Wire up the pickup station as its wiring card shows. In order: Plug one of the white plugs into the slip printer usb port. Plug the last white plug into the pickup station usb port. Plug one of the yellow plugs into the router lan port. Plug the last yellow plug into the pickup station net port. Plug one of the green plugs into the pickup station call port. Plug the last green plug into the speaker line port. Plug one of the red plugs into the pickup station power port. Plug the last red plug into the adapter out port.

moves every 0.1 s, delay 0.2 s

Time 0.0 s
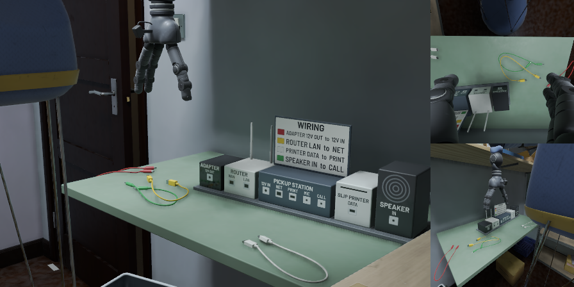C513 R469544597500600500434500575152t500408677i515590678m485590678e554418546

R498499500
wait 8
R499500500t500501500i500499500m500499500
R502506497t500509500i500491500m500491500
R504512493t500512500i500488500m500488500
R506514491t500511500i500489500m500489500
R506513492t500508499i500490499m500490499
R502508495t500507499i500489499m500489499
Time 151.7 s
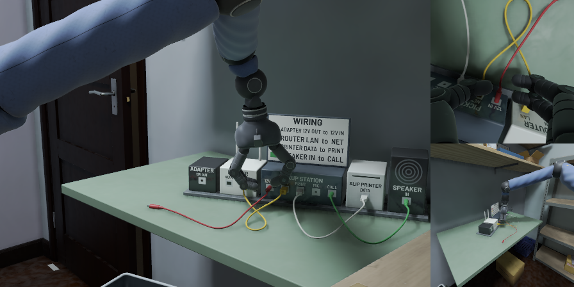C513 R529602583514599505401514509030t500473659i515524660m485527661e505481476

R447500491497466504500t500501500e497495488
R441502506497463504500e497494507
R438503513496461503500e496492520
R438502514496462503500e496491525
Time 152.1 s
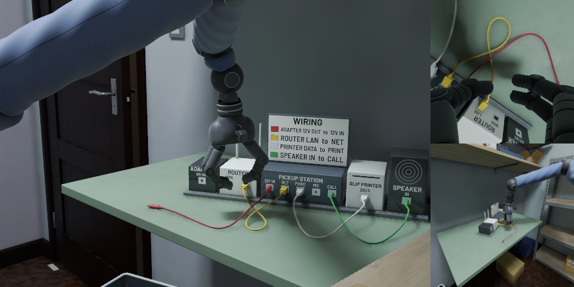C513 R507601579507600507408509461027t500474659i515524660m485524660e503478470

R439503514496462503500e495492530
R441504512496464502500e494492533
R447509509496470501500e495495532
R456512506497477501500e497500528
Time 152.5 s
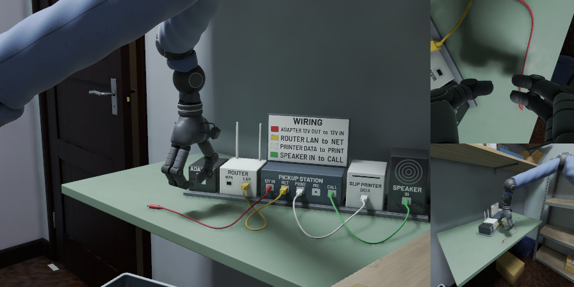C513 R481602584502600503444503417027t500474659i515524660m485524660e499472483

R469510504498485501500e500503519
R482506502499491501500e501503510
R491503500e502503503
hold
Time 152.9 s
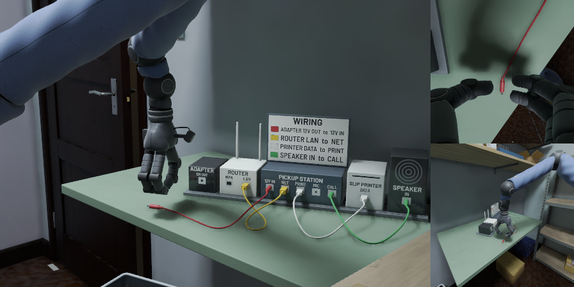C513 R467607586501600500467500405027t500474659i515524660m485524660e498471493

hold
hold
hold
R499505501501500502500t500503500i500497500m500497500
R500512501501500503500t500501499i500499499m500498499
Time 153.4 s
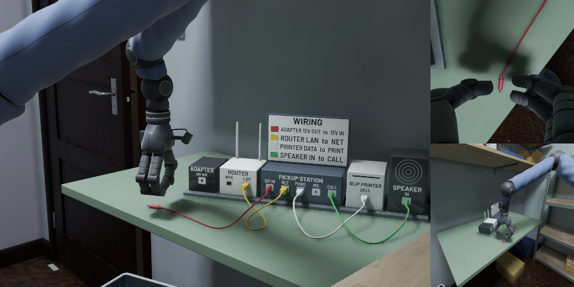C513 R467607586500600500468500405027t500474659i515524660m485524660e498471494

R501518500501500503500t500502500i500497500m500497500
R500521500501500503500t500500499i500499499m500499499
R499517500501500502500t500502499i500498499m500498499
R499511500t500500499i500499500m500499500e504508500
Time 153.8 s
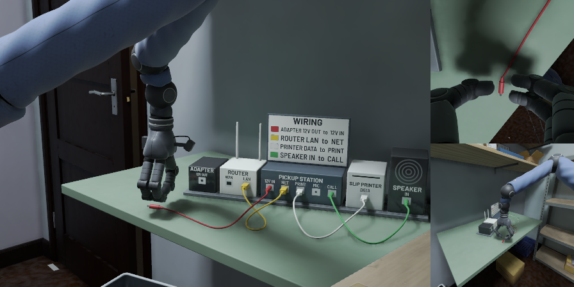C513 R467614586496600501468500405023t500476658i515522660m485522660e502479493

R499504500t500502500i500499500m500498500
R498500500t500499501i500501501m500501501
Rt500501500i500499500m500499500
Rt500500501i500500501m500501501
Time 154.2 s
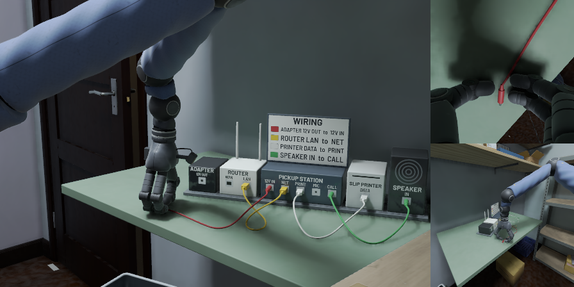C513 R467618586495600502468500405020t500477658i515521659m485520660e503480493

Rt500504500i500496500m500496500
Rt500505500i500496500m500495500
R499499500t500505500i500495500m500495500
Ri500495500m500495500
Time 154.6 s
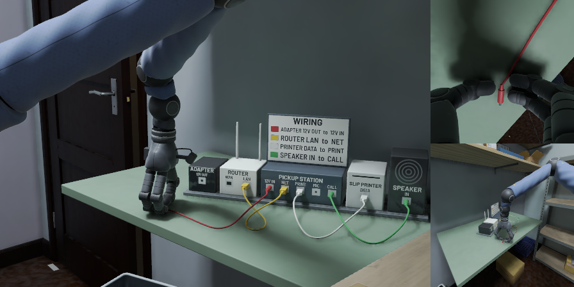C513 R467618586495600502468500405015t500480658i515518660m485518660e503480493

Rt500503500i500495500m500495500
Rt500503500i500495500m500495500
Rt500503500i500495500m500495500
Rt500499500i500495500m500495500
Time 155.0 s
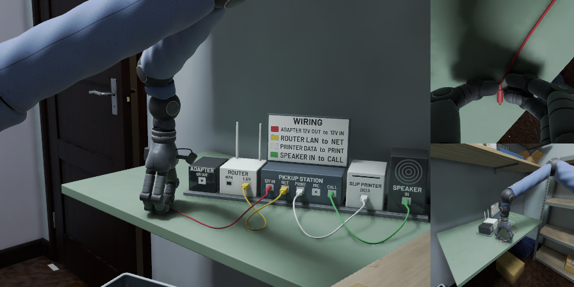C513 R467619586495600502468500405006t500484658i515513660m485512660e503480493

Ri500495500m500500499
Ri500495500
Ri500495500m500502500
Ri500494500
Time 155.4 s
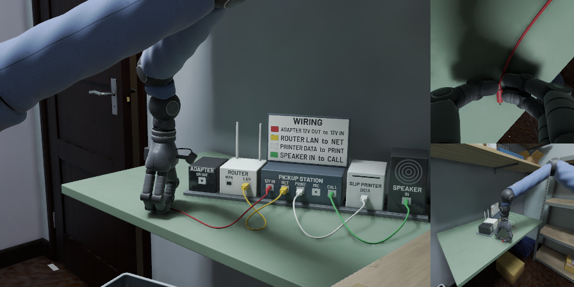C513 R467618586495600502468500405004t500482659i515509660m485510660e503480493

Rt500503499i500499499m500498500
Rt500505499i500498498m500496499
hold
Rt500505498
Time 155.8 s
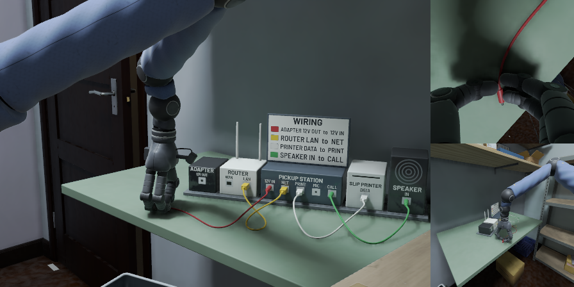C513 R467618586495600502468500405003t500483659i515506661m485511660e503480493

Rt500504498
hold
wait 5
R499494500
R499486501500502500500
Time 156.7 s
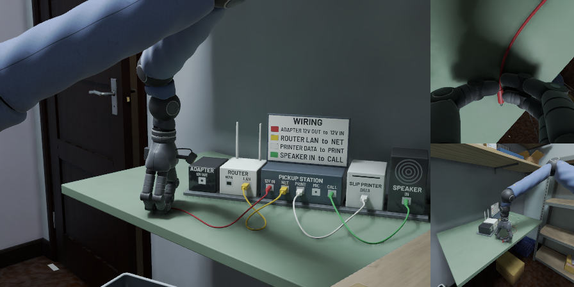C513 R467618586495600502468500405002t500484659i515506660m485511660e503480493

R500476501500508500500
R502470501501516499500
R506473503501526498500e496490489
R510480505500534497500t500504498e497493496
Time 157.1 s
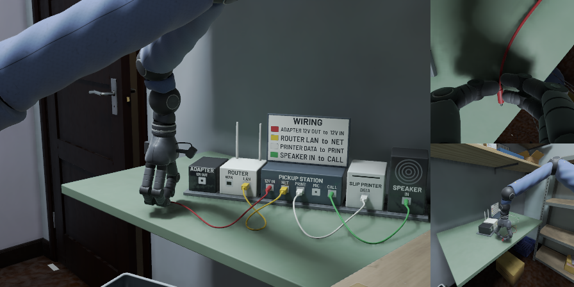C513 R468611586495600503459500409002t500484659i515506660m485511660e501477489

R513487507500538497500t500505498i500497498m500496498e498498501
R515492508500539497500e500501505
R515494507499539497500t500506497i500496498m500495498e500501508
R515495507499539497500e500502511
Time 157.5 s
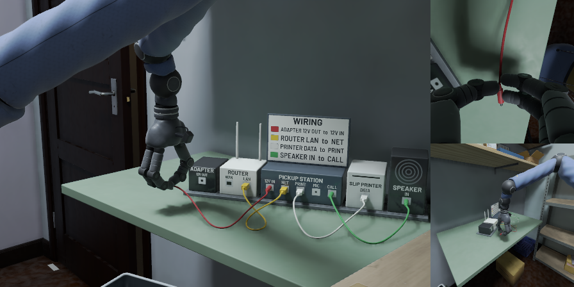C513 R472604588500600505424503436001t500484659i515506660m485511660e500474488

R516497508498539497500m500495498e501504514
R516500511498537498500i500496498e501505519
R515507517498532498500t500506497e501509525
R513513521498526498500e502513529
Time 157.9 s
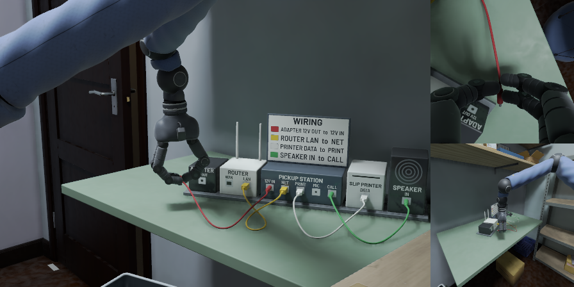C513 R480602591506600501401506490000t500485659i515506660m485510660e500475493

R508513518499516498500
R504508512500508499500
R500503506t500505497
Rt500503498i500497499m500497499
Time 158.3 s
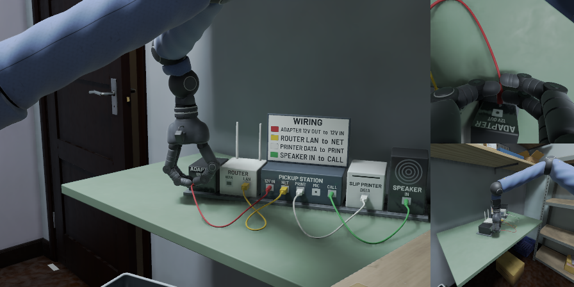C513 R486608599507600495405508531000t500485659i515505660m485510660e500480505

Ri500498499
R499499500
hold
hold
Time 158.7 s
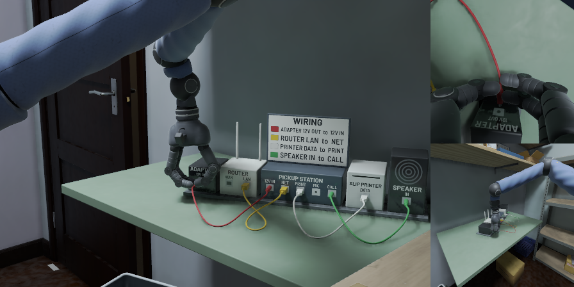C513 R487608600507600495406508532000t500485659i515505661m485510660e500480506

R499498503499503500500
R499498506498505500500
R500498507498506500500
R500498506498506501500
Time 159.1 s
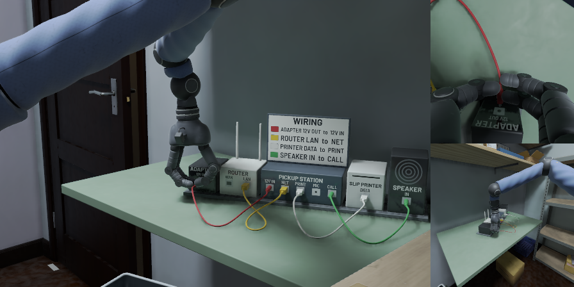C513 R487608601507600494407509535000t500485659i515505661m485510660e500480508

R499498504
hold
hold
hold
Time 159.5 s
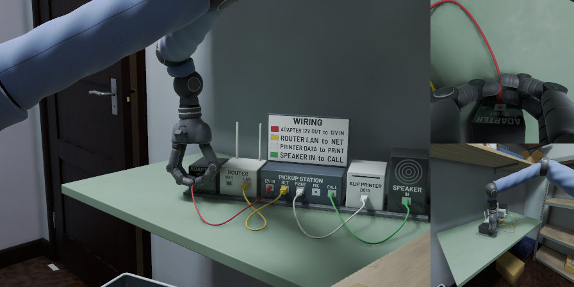C513 R487608603505599491409508540000t500485659i515505661m485510660e500481511

R500500501500500499500
R501501503500499499500
R500500503
R500499503
R501499504501498499500
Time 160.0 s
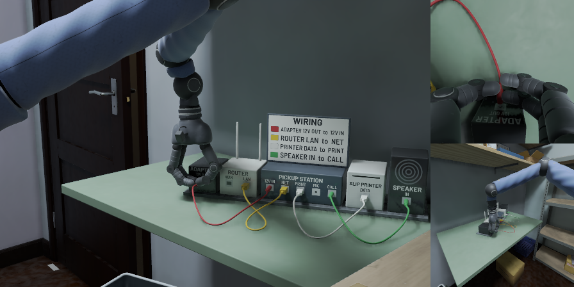C513 R488609604506599491408509539000t500485659i515505661m485510660e499481512

R501499506502497499500t500504498i500497498m500496499
R502498508t500505498
R502498510501499500500t500505497i500497498m500496498
R502498512t500506497i500496498m500495498
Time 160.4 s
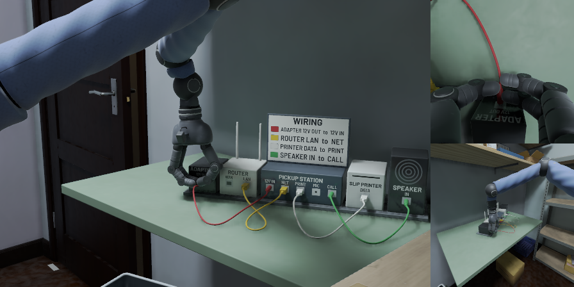C513 R488609605507600493408509537000t500485660i515505660m485510660e500481512

R502498512t500507496m500494497
R501498510
hold
hold
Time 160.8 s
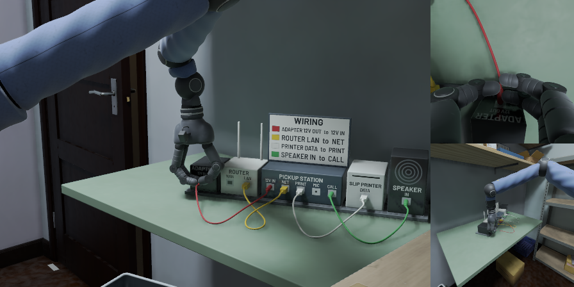C513 R489609607507600493407509537000t500485660i515504660m485510660e499482514

hold
R499498502
hold
hold
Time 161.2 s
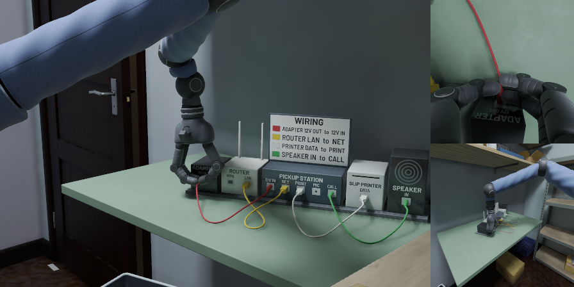C513 R489609608507600494407509537000t500485660i515504660m485509660e499482514

R498498501499502500500e498499504
R498498502499504500500t500506497m500495498
R498498505499504500500t500504498i500498499m500496499
R500498508t500505497i500497498m500496498
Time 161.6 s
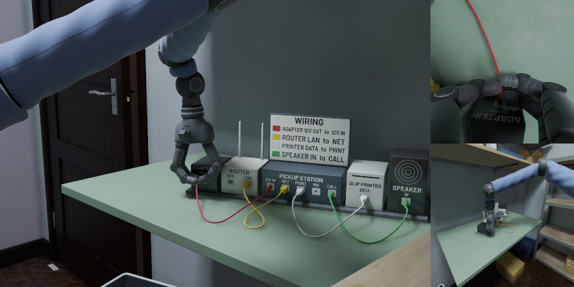C513 R489609609507600493409509539000t500485660i515504660m485510660e498481515

R502498513500502500500m500495498
R503498517500503500500t500506496
R503499521501504500500t500507496i500496498
R503499521501505500500
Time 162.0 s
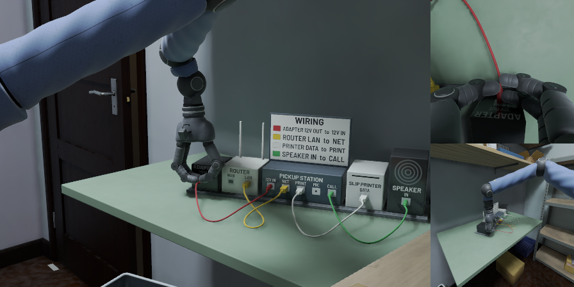C513 R490609612506599491410509543000t500485660i515504660m485509661e497482519

R502499516500504499500
Rm500494498
hold
hold
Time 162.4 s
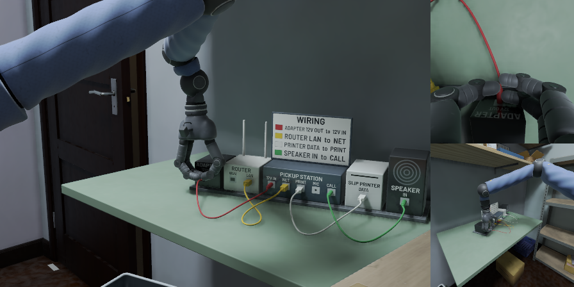C513 R491609617506599491413509549000t500485660i515504660m485509661e496483524

hold
hold
hold
R499499501
hold
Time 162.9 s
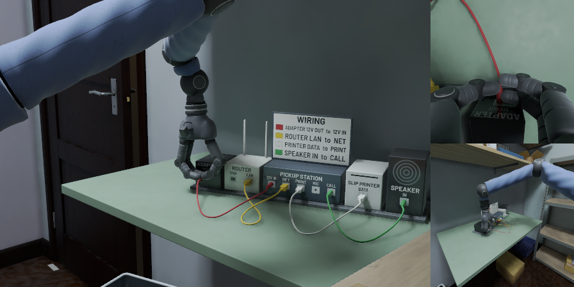C513 R491609618506599491413509548000t500485660i515504660m485509661e496483524

R499499500500499500500
R500499504
R502499510500501500500t500505497i500498498m500496498
R504499516500503500500t500506497i500497498
R505499521501505500500m500495498e495504517
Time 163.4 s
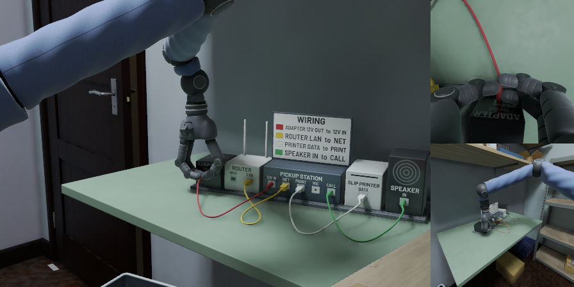C513 R491609619506599491413509548000t500485660i515504660m485509661e496484525

R504499519501504500500t500507496
Ri500496497m500494497
R501499506
hold
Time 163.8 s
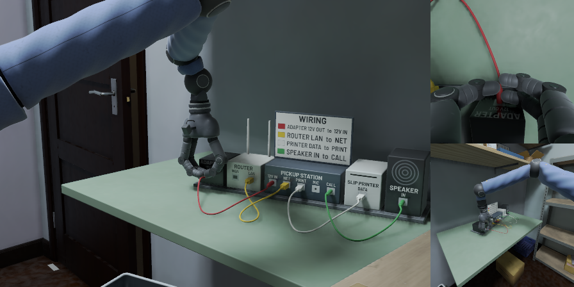C513 R493609624505599491416509553000t500485660i515504660m485509661e494484529

hold
hold
hold
hold
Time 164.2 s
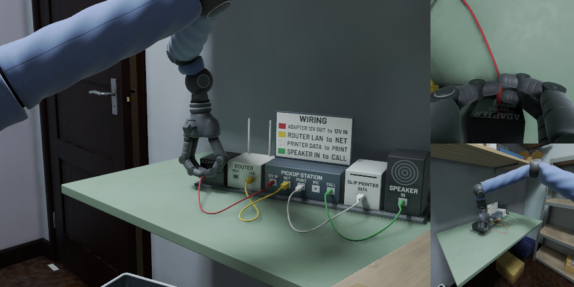C513 R493609625505600492416509553000t500485660i515504660m485509661e494484530

R497499499
R496499496
R496499495i500496498
R496499494
R496499495
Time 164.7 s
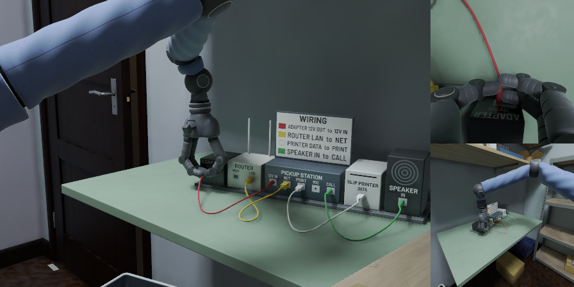C513 R493609625505600492415509552000t500485660i515504660m485509661e495484529

hold
hold
hold
R498498498497500501500
R499498499495499502500
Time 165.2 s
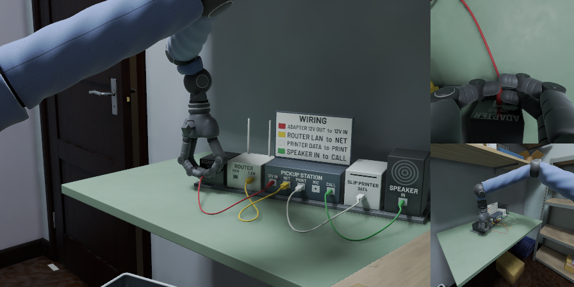C513 R492609624505600492415509552000t500485660i515503660m485509661e495484528

R500498504
R502498509499501500500
R505499514500503500500
R505499517500505500500
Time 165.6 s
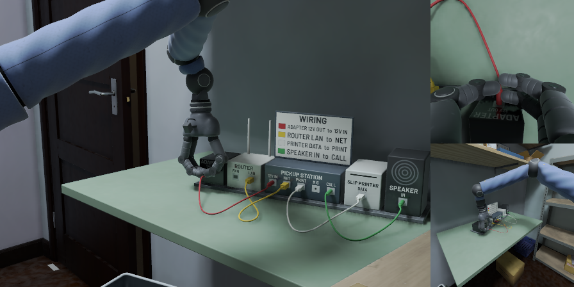C513 R493608624503599487415509551000t500485660i515503660m485509661e493484533

R504499514
hold
R501499505
R500499504
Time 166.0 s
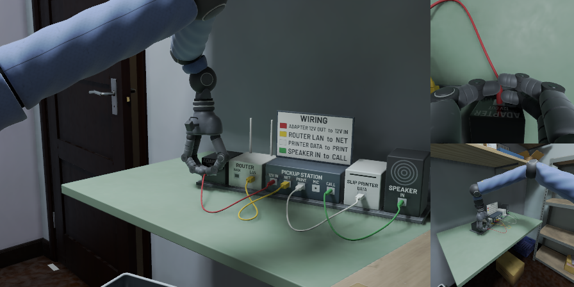C513 R494608628502599487417509556000t500485660i515502660m485509661e492486536

hold
hold
hold
R498499498e498497500
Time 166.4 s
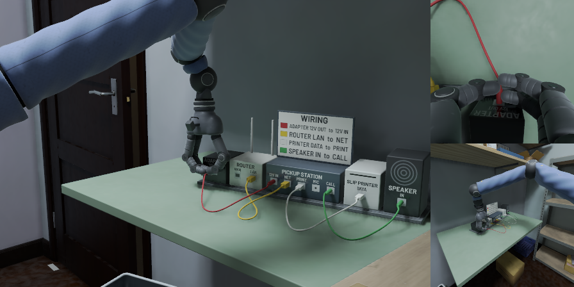C513 R494608629502599487417509556000t500485660i515502660m485509661e492486537

R497499496t500500502i500506505m500503504e497493498
R497499496t500477513i500530514m500526514e499497499
R497498497t500461516i500546518m500537516e500500500
R496494496t500455512i500543511m500541511e496492498
